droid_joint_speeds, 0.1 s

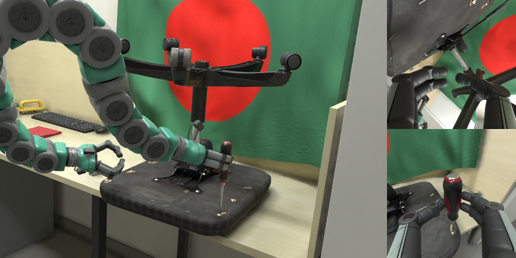R joints 33 8 8 34 -1 -18 75, 638 -605 235, 79 -52 -31, -55 -84 1, 24, tips 0 -18 142, 12 24 147, -12 22 146. L joints -30 16 -12 30 5 -24 -113, 682 -266 157, 75 -65 -13, 57 53 63, 12, tips 0 15 129, 12 -14 130, -12 -14 130. Camera -406 -931 591, 90 36 -25, 39 -92 7

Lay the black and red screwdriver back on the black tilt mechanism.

[-0.17, 0.00, -0.05, 0.00, 0.47, -0.03, -0.06, 0.92, 0.000, 0.000, 0.000, 0.000, 0.000, 0.000, 0.000, 0.000, 0.000, 0.00, 0.00, 0.00, 0.00, 0.00, 0.00, 0.00, 0.90, 0.000, 0.000, 0.000, 0.000, 0.000, 0.000, 0.000, 0.000, 0.000]
